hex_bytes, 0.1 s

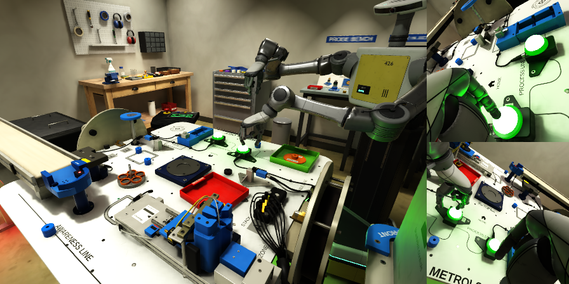R 202 218 1122, 0 100 0, -75 0 -67, 25, tips 14 22 134, 17 80 135, 7 47 80, -11 43 71. L 154 384 869, -2 100 0, 99 2 -11, 23, tips 14 -23 134, 16 -77 135, 7 -47 81, -11 -44 72. Base. Camera 450, 0 40 92, 100 0 0

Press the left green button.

800800800800800800C19800800800800800800800800800800800800800800800800800800C19800800800800800800800800800800800800800800800
